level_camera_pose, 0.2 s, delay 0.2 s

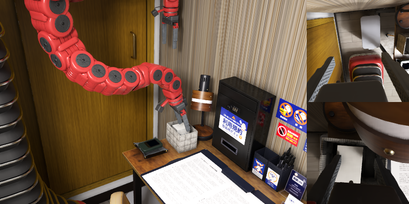R 141 705 1140, 31 94 15, 44 0 -90, 56. L 81 425 1430, 0 100 0, 50 0 -87, 80. Camera 810, 0 46 89, 100 -1 0
R535676535531594515544500410056 L520606607500600500550500413080

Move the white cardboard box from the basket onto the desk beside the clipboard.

R534675536531594515544500410056
